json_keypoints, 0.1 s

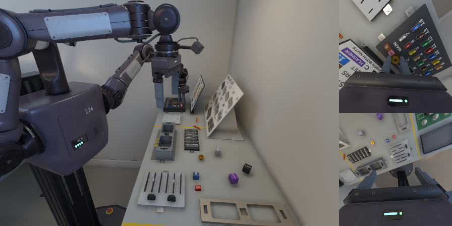R 437 80 355, 0 0 -100, 0 -100 0, 110. L 260 762 66, 0 -1 -100, -90 45 0, 23. Base. Camera 629 -380 536, -34 84 -43, 93 37 -2
{"right": {"points": [437.1, 80.0, 475.2, 436.8, 144.7, 355.0, 436.9, 14.7, 355.4]}, "left": {"points": [259.4, 763.1, 186.2, 240.4, 772.0, 66.1, 279.0, 752.8, 66.3]}, "base": [0.0, 0.0, 0.000]}

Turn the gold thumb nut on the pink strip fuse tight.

{"right": {"points": [437.1, 80.0, 475.4, 436.8, 144.6, 355.2, 436.9, 14.6, 355.6]}, "left": {"points": [259.9, 764.0, 185.9, 253.6, 771.1, 65.9, 265.7, 755.0, 66.0]}, "base": [0.1, 0.0, 0.000]}
